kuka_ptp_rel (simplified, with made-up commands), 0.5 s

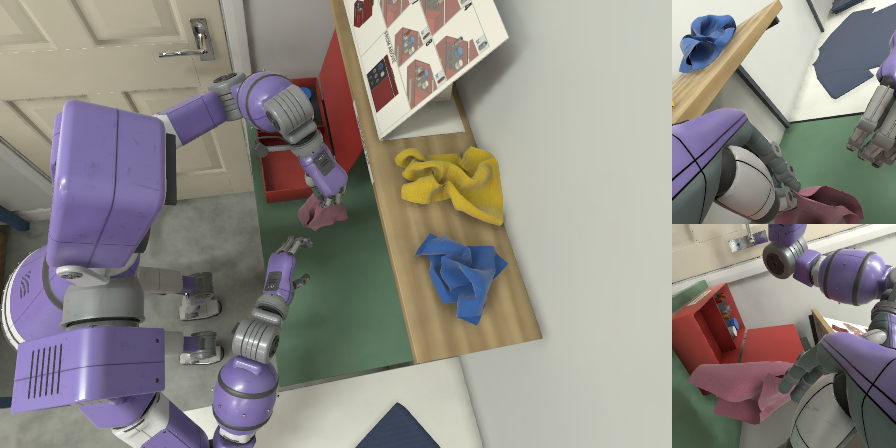R joints 56 44 -33 143 55 -52 -30, 418 -9 230, 64 34 -69, -7 92 39, 57, tips 15 11 125, 21 83 125, 4 83 125, -12 84 122. L joints 93 42 -35 117 80 -92 12, 474 103 309, 4 -5 -100, -64 77 -6, 0, tips 15 -42 124, 23 -53 125, 6 -51 126, -13 -47 122. Torso joints 419. Base. Camera 364 -247 1113, 15 34 -93, 98 -15 11

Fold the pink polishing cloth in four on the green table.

R: PTP_REL {A1 2.70, A2 -16.84, A3 -11.67, A4 0.77, A5 -25.37, A6 -9.78, A7 2.86}
R: GRIP(57.1)
L: PTP_REL {A1 -1.58, A2 1.20, A3 0.83, A4 -1.71, A5 -0.56, A6 1.93, A7 -2.56}
